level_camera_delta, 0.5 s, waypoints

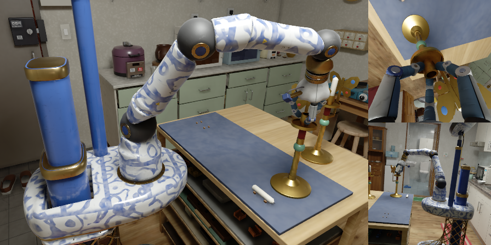R 393 341 782, 15 93 33, 14 -35 92, 26, tips 0 -20 145, 18 12 146, -18 10 147. Base. Camera 1410, 1 43 90, 100 -2 0

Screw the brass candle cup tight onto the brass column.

R499501501520615541485t500505499i491494496m510491494 B500500500
